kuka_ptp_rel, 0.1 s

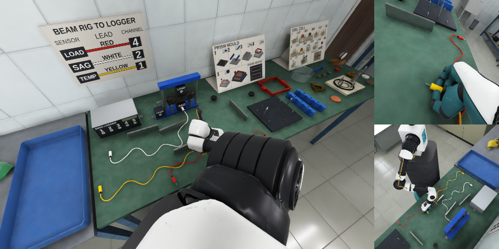R joints -27 40 104 8 -101 154, 184 -532 -7, 15 -16 -98, -75 -66 0, 0, tips 18 37 104, 20 58 105, 6 44 72, -10 40 64, -21 39 58. Torso joints 426. Base. Head -55 51. Camera 35 -67 703, 36 -51 -78, -82 -57 0

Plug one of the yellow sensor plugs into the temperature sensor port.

PTP_REL {A1 -1.54, A2 1.21, A3 2.35, A4 -0.05, A5 -0.63, A6 2.08}
SET_thumb({thumb_x -0.9, thumb_y 1.3, thumb_z -0.3})
SET_index({index_x -0.4, index_y -2.0, index_z -1.0})
SET_middle({middle_x 0.0, middle_y 0.0, middle_z -0.9})
